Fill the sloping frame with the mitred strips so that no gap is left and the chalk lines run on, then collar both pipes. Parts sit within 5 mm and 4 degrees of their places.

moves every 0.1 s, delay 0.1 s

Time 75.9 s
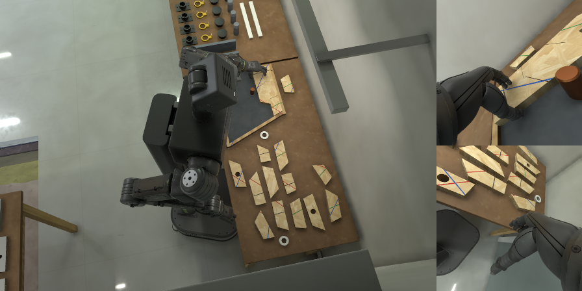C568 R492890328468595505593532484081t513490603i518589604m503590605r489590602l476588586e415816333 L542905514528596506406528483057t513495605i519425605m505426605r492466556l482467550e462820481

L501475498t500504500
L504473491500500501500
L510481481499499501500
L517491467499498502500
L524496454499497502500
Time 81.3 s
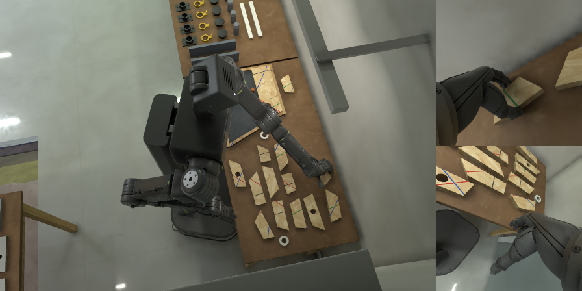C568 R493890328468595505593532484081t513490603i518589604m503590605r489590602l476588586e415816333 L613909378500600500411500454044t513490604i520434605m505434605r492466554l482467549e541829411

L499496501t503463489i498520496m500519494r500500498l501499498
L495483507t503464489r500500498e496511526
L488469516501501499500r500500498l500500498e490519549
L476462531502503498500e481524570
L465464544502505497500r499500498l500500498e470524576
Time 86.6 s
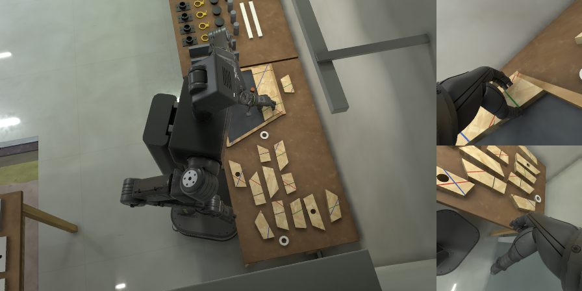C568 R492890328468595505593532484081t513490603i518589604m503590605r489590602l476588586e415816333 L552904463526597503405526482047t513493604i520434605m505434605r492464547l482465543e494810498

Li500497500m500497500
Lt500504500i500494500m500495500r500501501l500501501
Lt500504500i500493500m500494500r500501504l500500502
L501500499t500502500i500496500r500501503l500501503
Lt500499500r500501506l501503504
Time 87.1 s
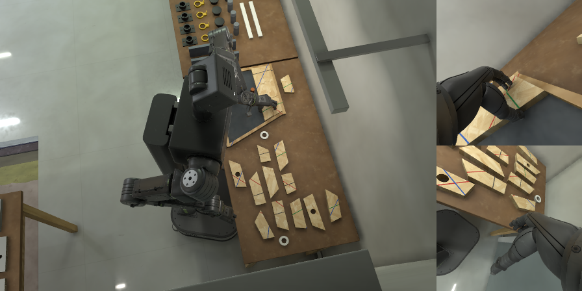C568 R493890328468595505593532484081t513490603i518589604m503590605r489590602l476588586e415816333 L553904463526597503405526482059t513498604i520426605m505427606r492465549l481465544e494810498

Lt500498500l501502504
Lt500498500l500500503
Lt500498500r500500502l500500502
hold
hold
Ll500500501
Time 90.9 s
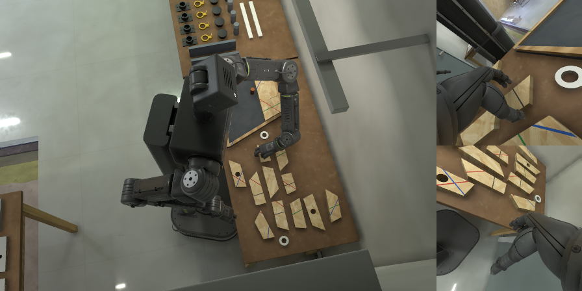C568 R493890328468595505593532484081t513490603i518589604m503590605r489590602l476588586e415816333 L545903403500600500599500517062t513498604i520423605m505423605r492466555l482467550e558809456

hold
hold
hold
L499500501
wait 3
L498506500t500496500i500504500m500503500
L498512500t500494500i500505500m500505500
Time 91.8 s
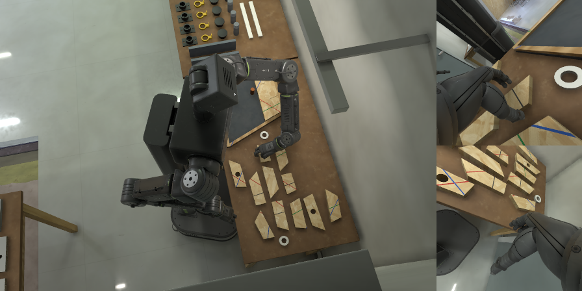C568 R493890328468595505593532484081t513490603i518589604m503590605r489590602l476588586e415816333 L545904403500600500599500517062t513498604i520423605m505423605r492466555l482467550e558809456

L498514500501501500500i500505500
L499512500t500495500i500505500m500505500
Lt500495500i500505500m500505500
L499503500i500505500m500505500
Lt499500500i500502500m500505500
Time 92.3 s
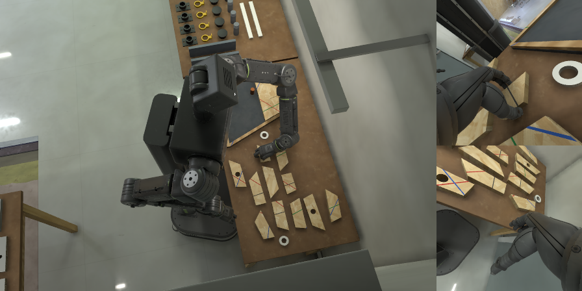C568 R493890328468595505593532484081t513490603i518589604m503590605r489590602l476588586e415816333 L545909403500600501599500516049t513491604i520430605m505430605r492466555l482467550e556812453

Lt500494500i499503500m500503499
Lt501479497i499509499m500509498r500500498l501500498
L500500500t503466492i499516498m500514496
Lt503464489i499518497m500516495r500500497
Lt503464488i498520496m500518494l501500498
Lm500519494r500500498
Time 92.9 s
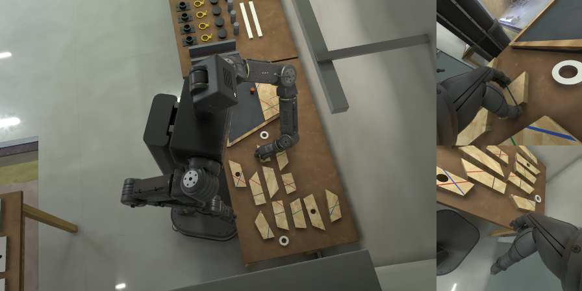C568 R493890328468595505593532484081t513490603i518589604m503590605r489590602l476588586e415816333 L545909403500600501599500516043t513488604i520432605m505432605r492466553l483467548e556812453

L499497502500499500500r500500498l500500498
L502485509500494500500m499519495r500500498l500500498
L505470520499487501500e500476535
L509458537499477502500r500500498l500500498
L512454552499467503500
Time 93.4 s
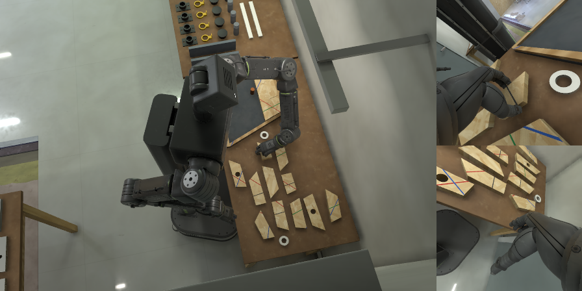C568 R493890328468595505593532484081t513490603i518589604m503590605r489590602l476588586e415816333 L546902407500600500597500525043t513488604i519432605m505432605r492466550l482467545e556809458

L514457565498459504500
L513464572498454504500i499520496r500499499l500499499
L510477574497451504500e443468565
L507488573497450503500
L505495571496449502500r499499499l500499499
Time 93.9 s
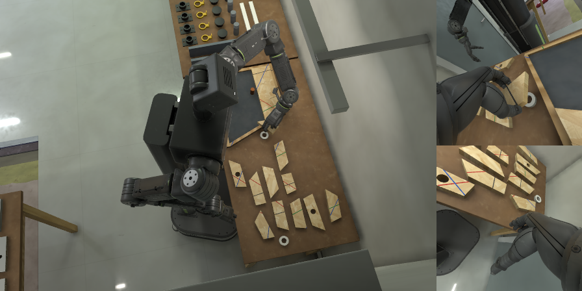C568 R493890328468595505593532484081t513490603i518589604m503590605r489590602l476588586e415816333 L551887436496600495563507578043t513488604i520432605m505432605r492466548l482466544e540793490

L503498567497451502500
L501499551498463501500
L499500533499476500500
L499500518499486500500r500499499l500499500
L499500513499489500500
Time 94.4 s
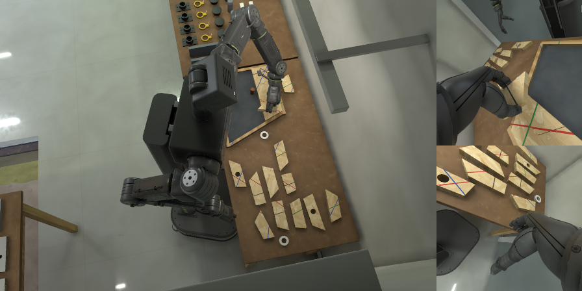C568 R493890328468595505593532484081t513490603i518589604m503590605r489590602l476588586e415816333 L552887459499599488510512599043t513488604i520432605m505432605r491465548l482465543e521785502

L499500512499490500500
L498500513500489500500
L498499513500489500500
L498500512499489500500
L498500512499490500500
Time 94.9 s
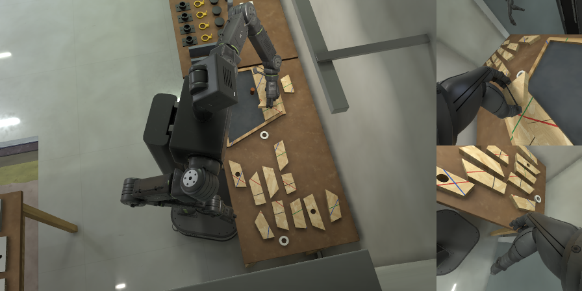C568 R493890328468595505593532484081t513490603i518589604m503590605r489590602l476588586e415816333 L551887465500599487493513599043t513488604i520432605m505432605r491464547l481464543e517783504

L498500510499491500500
L498499509499491500500
L498499509500492499500
L498499508500492499500
L498499508499492499500e482507503
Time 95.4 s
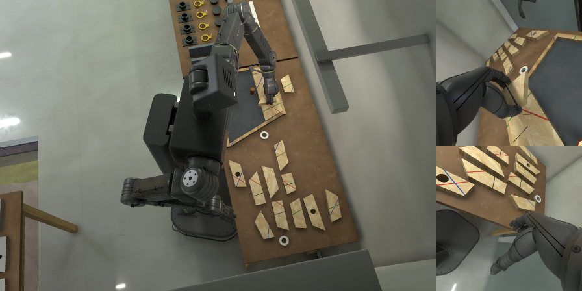C568 R493890328468595505593532484081t513490603i518589604m503590605r489590602l476588586e415816333 L551887469502599486480514597043t513488604i520432605m505432605r491464547l481464543e512783505

L498499508499492500500e481506503
L498500510499492500500e483506502
L498499510500492499500e485503502
L498499509500492499500e486502502
L498500508500492499500e485503501
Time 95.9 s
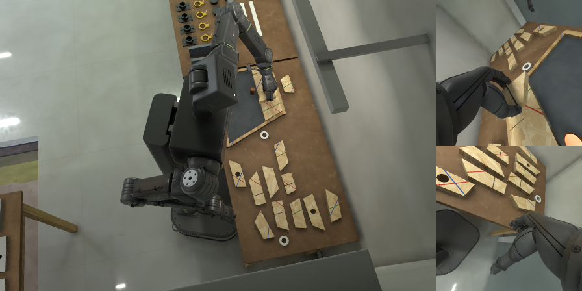C568 R493890328468595505593532484081t513490603i518589604m503590605r489590602l476588586e415816333 L550887473504599485468516594043t513488604i520432605m505432605r491464547l481464543e505785506

L498500508500492500500e487503501
L499499508499492500500e487504500
L498499509499492500500e486504500
L495500518499482499500e467509499
L489500534498468498500e441516495
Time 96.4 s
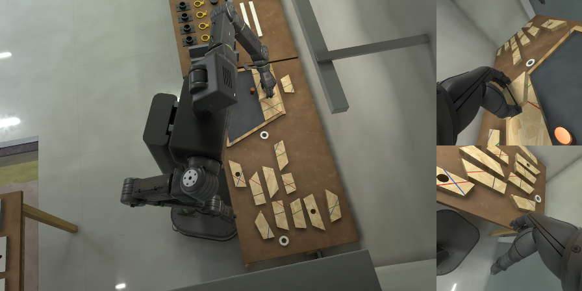C568 R493890328468595505593532484081t513490603i518589604m503590605r489590602l476588586e415815333 L549887478506599485457517589043t513488604i520432605m505432605r491464547l481464543e499786506

L481500547498456497500e418523486
L476499553498451497500e411527475
L472499551498449496500e414530464
L471500548498449496500e423530456
L470503542499451496500e436531452
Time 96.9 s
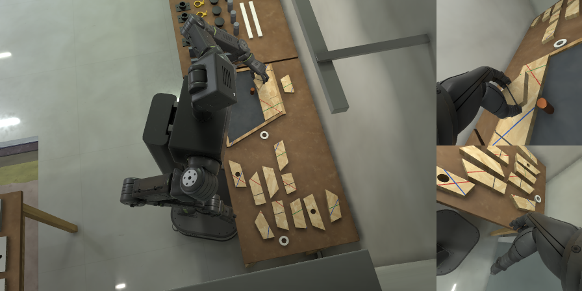C568 R492890328468595505593532484081t513490603i518589604m503590605r489590602l476588586e415816333 L539887500520597491410522537043t513488604i520432605m505432605r491464547l481464543e462797495

L471508537500455496500e450533450
L476518529500463496500e467537452
L481528522500471497500e484541457
L488531512500481498500e497537467
L494528505501489499500e504528478
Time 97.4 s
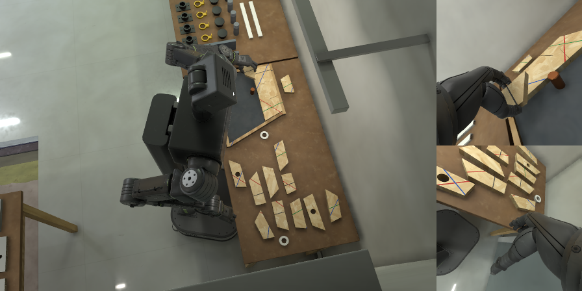C568 R492890328468595505593532484081t513490603i518589604m503590605r489590602l476588586e415816333 L529893513527596502404527488043t513488604i520432605m505432605r491464547l481464543e449809479

L498518501e505517488
L500509499501498500500
hold
hold
hold
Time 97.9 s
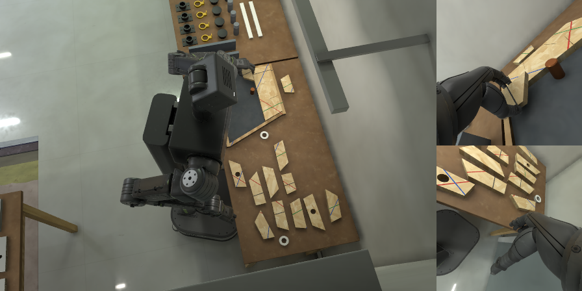C568 R492890328468595505593532484081t513490603i518589604m503590605r489590602l476588586e415816333 L527900514527596505406527482043t513488604i520432605m505432605r491464547l481464543e450817473

hold
hold
L502499499t502464489
L502499498
hold
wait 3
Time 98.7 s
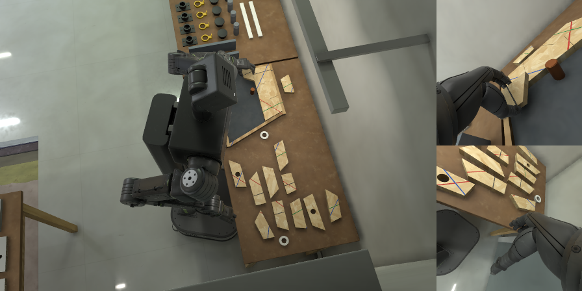C568 R492890328468595505593532484081t513490603i518589604m503590605r489590602l476588586e415816333 L528899514527596505406527482043t512488604i520433605m505432605r491464547l481464543e450817473

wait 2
L502499500499500500500
L502500500498500499500
hold
L501503499
L501510499
L501517499
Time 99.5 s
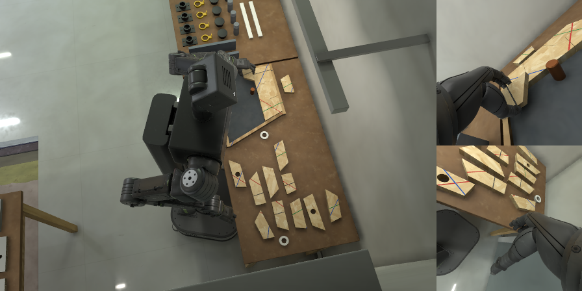C568 R492890328468595505593532484081t513490603i518589604m503590605r489590602l476588586e415816333 L528900514528596503406528481043t512488604i520433605m505432605r491464547l481464543e451818473

L502515501
L503509503
hold
hold
hold
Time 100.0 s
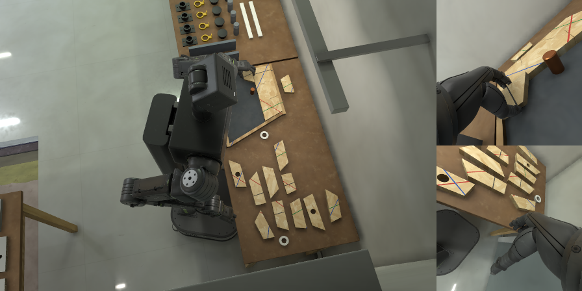C568 R492890328468595505593532484081t513490603i518589604m503590605r489590602l476588586e415816333 L529905515528596503406528481043t513488604i520433605m505433605r491464547l481464543e454822472

L501500501t502472493i499515498m500514497
L502500501t501490499i500505500m500505499
Lt500501500i500499500m500499500
L503500501t499501500
Lt499501500i499498500m500498500
L503500500t499501500i500497500m500497500
Lt499504499i500494500m500494500r500501501l500501501
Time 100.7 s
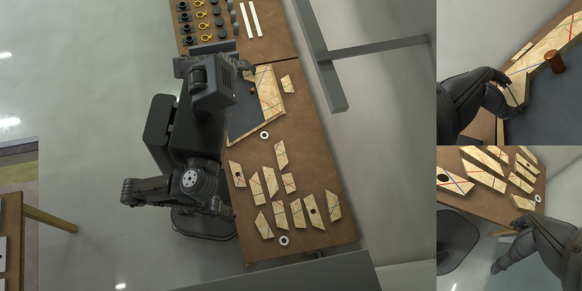C568 R492890328468595505593532484081t513490603i518589604m503590605r489590602l476588586e415816333 L529905515528596503406528481049t513492605i520431605m505431605r491464547l481464543e455823472

Lt500507499i500493500m500493500l501502504
Lt500505500i500497500m500496500r500501505l500501503
Lt500501500m500499500r500501504l501501504
Lm500501500l500501503
Lt500498500r500502503l501501503
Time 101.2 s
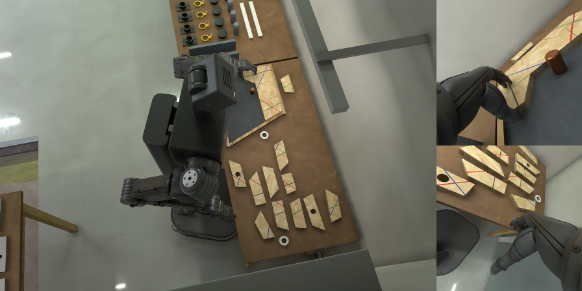C568 R492890328468595505593532484081t513490603i518589604m503590605r489590602l476588586e415816333 L530905515528596503406528481060t513498604i520425605m505424605r492466551l482466546e455823472

Lm500501500r500501503
L500492495500503500500t500502501i500497500m500498500r500500502
L499479487500508501500r500500501l500500501
L497473473500517502500t500502500i500498500r500499501
L495477457500527503500m500499500e485472514
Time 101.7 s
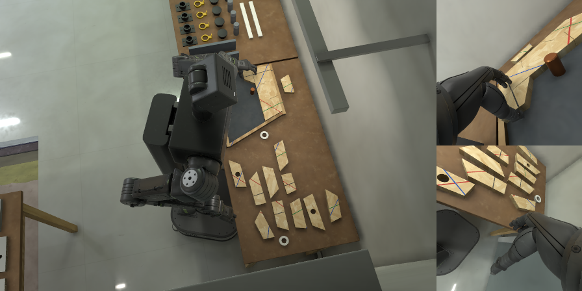C568 R493890328468595505593532484081t513490603i518589604m503590605r489590602l476588586e415816333 L529903514528596502405528485062t513498605i520423606m505424605r492467554l482467549e453820473

L493487443500537503500e491477514
L492494434501544504500r500500501e498481516
L491498428501547504500e505484518
L491499425501549504500e511485521
L491499423502550504500e519486525
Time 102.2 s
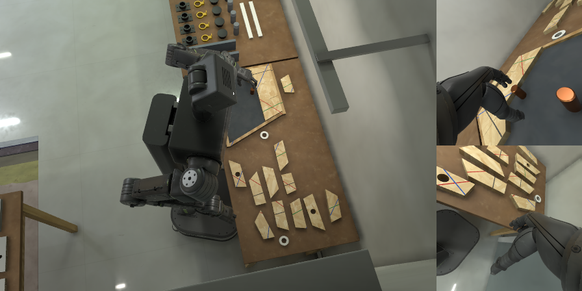C568 R492890328468595505593532484081t513490603i518589604m503590605r489590602l476588586e415816333 L526897490521597491409522535063t513499604i520423606m505423605r492466555l482467550e449810479

L491500423502550503500e527488528
L491499423503550503500
L491499423503550502500
L491499422503550502500
L490499422503550501500
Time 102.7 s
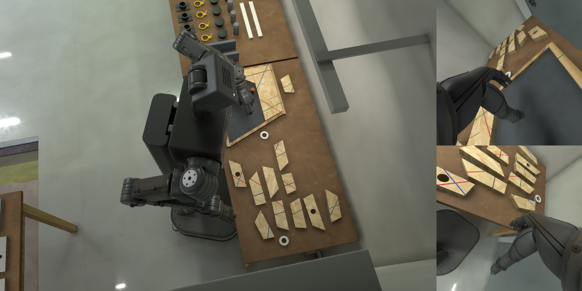C568 R492890328468595505593532484081t513490603i518589604m503590605r489590602l476588586e415815333 L522897453505599485463515592063t513499604i520423606m505423605r492466556l482467550e465805493

L489499423504550500500
L489498424504550499500
L490499425504550499500
L491499425504550498500
L492499423504550497500e549558448
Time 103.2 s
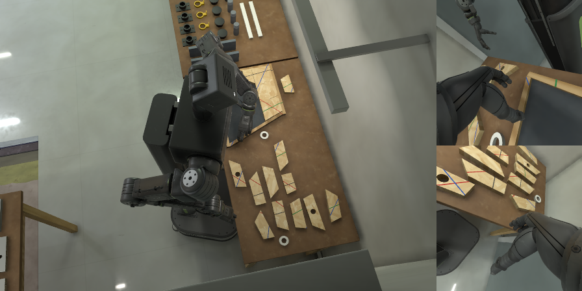C568 R493890328468595505593532484081t513490603i518589604m503590605r489590602l476588586e415815333 L517897420496600491536510593063t513499604i520423606m505423605r492466556l482467550e488821489

L492498422504549496500e562551442
L492498425503547496500e572540438
L493499432502544497500e575527435
L494503443502538497500e566516437
L495510455501530497500e554507443
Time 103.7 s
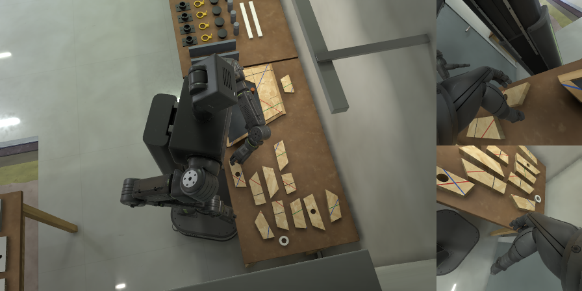C568 R493890328468595505593532484081t513490603i518589604m503590605r489590602l476588586e415816333 L513896389498600498588503548063t513499604i520423606m505423605r492466556l482467550e516838463

L496516469501521498500e540502456
L498519482500513499500e528498471
L499515492e517497484
L500509498
hold
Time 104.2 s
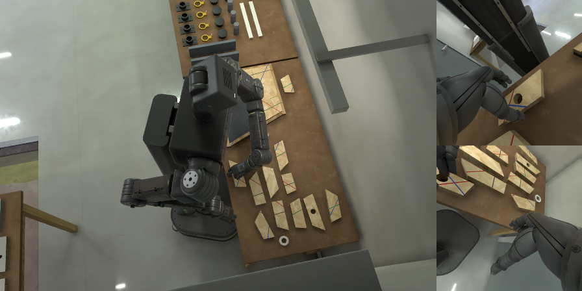C568 R493890328468595505593532484081t513490603i518589604m503590605r489590602l476588586e415816333 L512903378500600500597500524063t513499604i520423606m505423605r492466556l482467550e528838450

hold
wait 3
L499500500
L499500501
hold
hold
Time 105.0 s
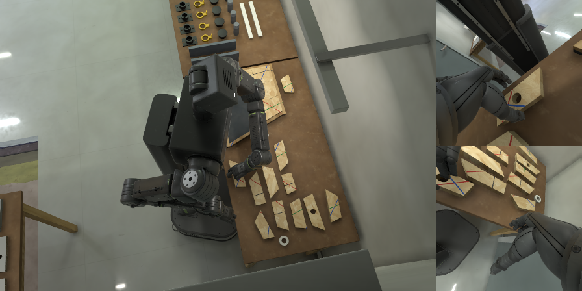C568 R493890328468595505593532484081t513490603i518589604m503590605r489590602l476588586e415816333 L512903378500600500597500524063t513499604i520423606m505423605r492466556l482467550e528838450

hold
L499507500500501500500t500496500i500502500m500503500e504499497
L499513501501501500500t500494500i500504500m500505500e508498494
L499516501i500504500e509497493
L499513501t500495500i500504500m500505500e508498494
L500508500t500495500i500504500m500505500
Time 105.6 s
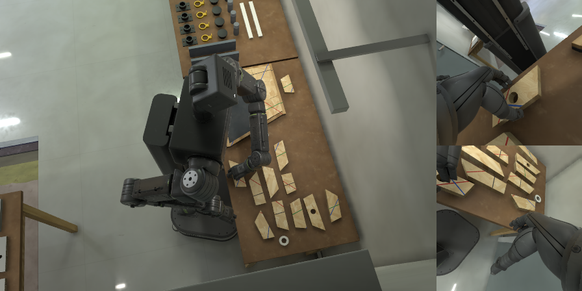C568 R493890328468595505593532484081t513490603i518589604m503590605r489590602l476588586e415816333 L512907378500600500597500523055t513494604i520426605m505427605r492466556l482467550e530837449

Lt500495500i500505500m500505500
Lt500495500i500504500m500505500
Lt500501500i500505500m500500499
Lt500494500i500502500m500503499
Lt501480497i499508499m500509498r500500498l500500498
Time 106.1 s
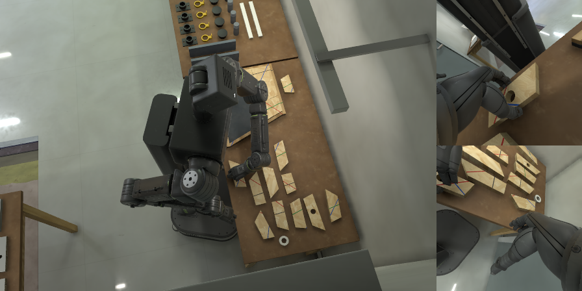C568 R493890328468595505593532484081t513490603i518589604m503590605r489590602l476588586e415816333 L512909378500600500597500523047t513491604i520432606m505431605r492466556l482467550e531837448

Lt503466492i498514498m500515497l501500498
Lt503464489i498517497m500518495r500500497
Lt503464488i499519496m499519494l501499498
L500497502i499519496m499520494r500500498
L502484509r500500498l500500498e512489511
L504469519r500500498l500500498e518481524
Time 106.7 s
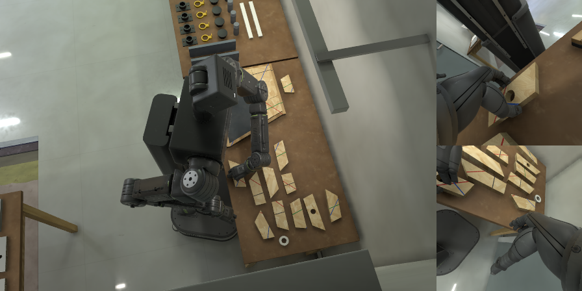C568 R493890328468595505593532484081t513490603i518589604m503590605r489590602l476588586e415816333 L512908378500600500597500523043t513488604i520432605m505432605r492466552l483466547e532836449

L508459535e522471539
L510457550500501501500r500500498l500500498e520463551
L513465563e511459559
L514476571500501501500e499458561
L514488575r500499498l500499499
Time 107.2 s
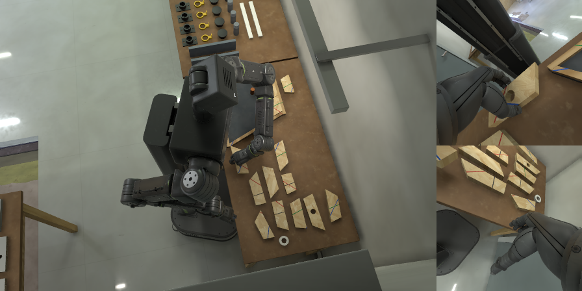C568 R493890328468595505593532484081t513490603i518589604m503590605r489590602l476588586e415816333 L516892397500600500597500522043t513488604i520432605m505432605r492467549l482467544e538821471

L515495577
L515498577501501500500
L516500576501502500500
L516500576
L516500576
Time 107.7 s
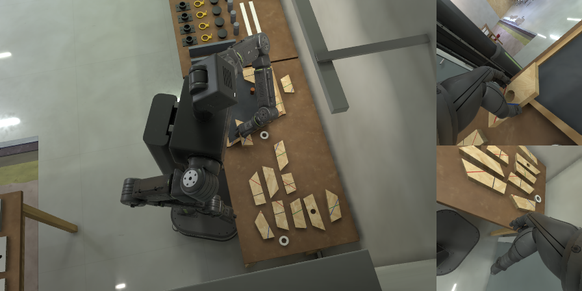C568 R493890328468595505593532484081t513490603i518589604m503590605r489590602l476588586e415816333 L521890427500600500598500521043t513488604i520432605m505432605r492466548l482466543e531807489

L516499576501501500500m500519495r500499499l500499499
L516499576
L515500576
L515500574501501500500
L514499569
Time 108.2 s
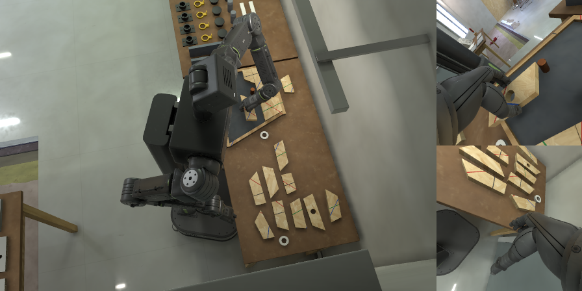C568 R493890328468595505593532484081t513490603i518589604m503590605r489590602l476588586e415816333 L528891461500600500598500520043t513488604i520432605m506432605r492465547l482465542e521792500

L513500562500502500500
L511504550
L508508538
L505511523
L503511512
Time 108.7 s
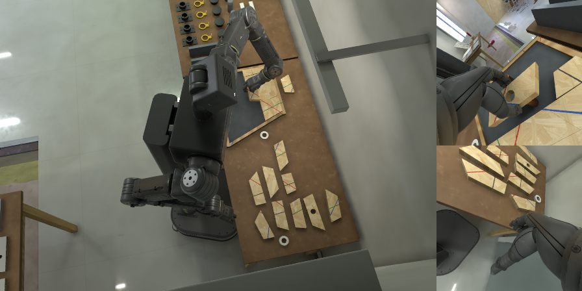C568 R493890328468595505593532484081t513490603i518589604m503590605r489590602l476588586e415816333 L533892487499600499598501519043t513488604i520432605m506432605r492465547l482465542e518788502

L501508504
L500503500501500499500
hold
hold
hold
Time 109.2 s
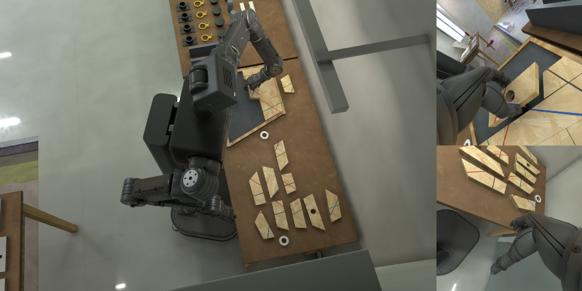C568 R493890328468595505593532484081t513490603i518589604m503590605r489590602l476588586e415816333 L534895490500600500598500519043t513488604i520432605m506432605r492465547l482465542e519790502

hold
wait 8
L500499498498500500500
L500500498
L500501499
L500503499t504464488r499499500
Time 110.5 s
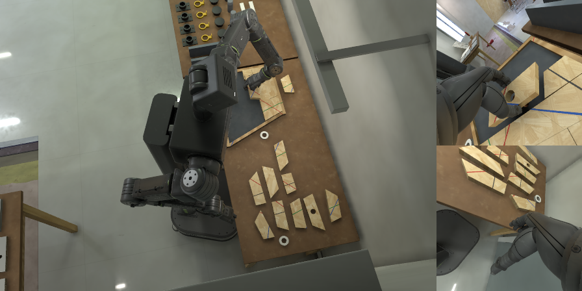C568 R493890328468595505593532484081t513490603i518589604m503590605r489590602l476588586e415816333 L534895490500600498598500519043t513488604i520432605m506432605r492465547l482465542e519790502

L500504499
L500505499
L500506499
L500506499
L499506499
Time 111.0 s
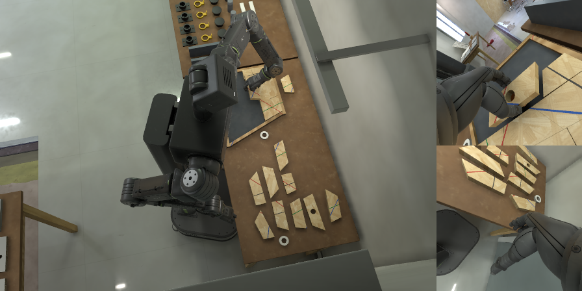C568 R493890328468595505593532484081t513490603i518589604m503590605r489590602l476588586e415816333 L534897490500600498598500519043t513488604i520432605m506432605r491464547l482465542e520792501

L499506499
L499506499e505504497
L499507498
L500506499
L500506499
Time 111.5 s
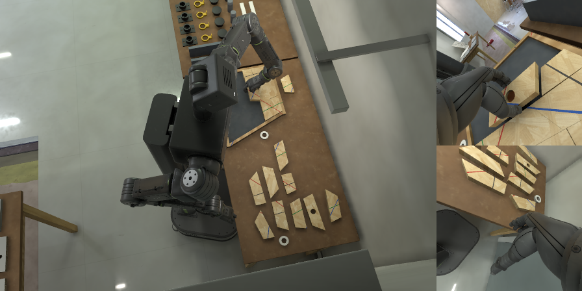C568 R493890328468595505593532484081t513490603i518589604m503590605r489590602l476588586e415816333 L534900490500600498598500519043t513488604i520432605m506432605r491464547l482465542e521794500

L500505499
L500503500
hold
hold
hold
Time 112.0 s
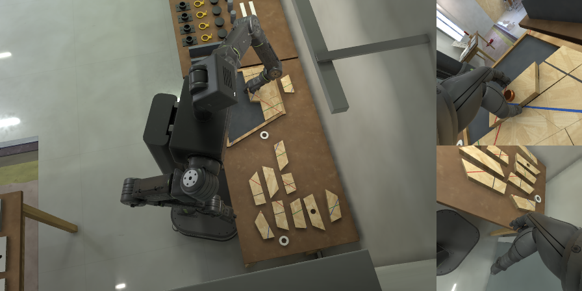C568 R493890328468595505593532484081t513490603i518589604m503590605r489590602l476588586e415816333 L534903490500600498598500519043t513488604i520432605m506433605r491464547l482465542e522795499

Lt503470492i498515498m499515496
L500500499t501488499i499506500m499506499
Lt500501500i500499500m500499500
hold
Lt500501500i500498500m501498500
Lt500501500i500498500m500498500
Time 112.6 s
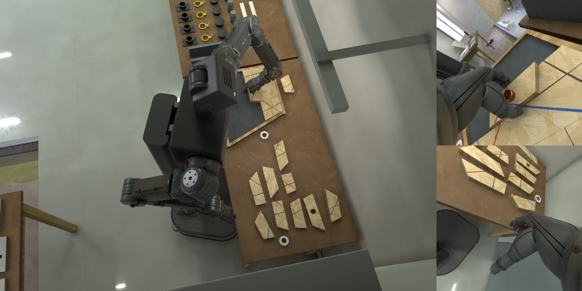C568 R493890328468595505593532484081t513490603i518589604m503590605r489590602l476588586e415816333 L534903490500600498598500519048t513491604i520430605m506431605r491464547l482465542e522796499

Lt500505500i500495500m500495500r500500501l500500501
Lt500507500i500493500m500494500r500502503l500501503
Lt499505500i500496500m500496500r500502505l501503504
Lt499501500i499500500m500499500r500501503l500501503
Li500502500r500500502l501502503
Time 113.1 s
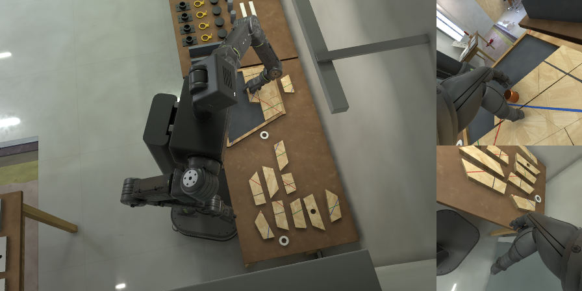C568 R493890328468595505593532484081t513490603i518589604m503590605r489590602l476588586e415816333 L534903490500600498598500519059t513497605i520425606m506425605r491466551l482467546e522795499

L499498499t500501500i500499500m500499500r500500502
L499491499t500501500i500499500l501501502
L499483499r500500502
L500475499r500500502l500500501
L500472499l500500501
L500474499r500500502
